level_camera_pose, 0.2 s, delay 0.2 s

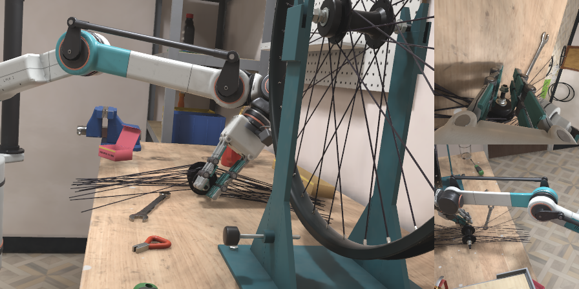R 6 234 945, -51 81 -27, -82 -56 -11, 23. Camera 275, 1 15 99, 100 -10 0
R502559486449581473418444489023

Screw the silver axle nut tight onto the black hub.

R501558486466590475408462488023
